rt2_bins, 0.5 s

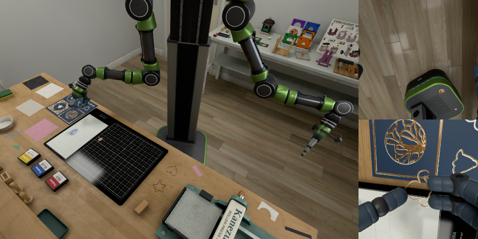R 245 -605 64, 13 -27 -95, -93 29 -21, 20, tips 0 -20 129, 12 18 130, -12 18 130. L 311 716 86, 1 1 -100, 76 -64 0, 126, tips 0 75 145, 12 -74 147, -12 -74 147. Base. Camera 1044 95 898, -70 -8 -71, -15 99 4

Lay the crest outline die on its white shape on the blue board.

0 68 88 96 180 148 131 244 128 128 128 128 128 128 128 128 128 128 128 128 128 128 128 0 128 128 128 128 128 128 128 128 128 128 128 128
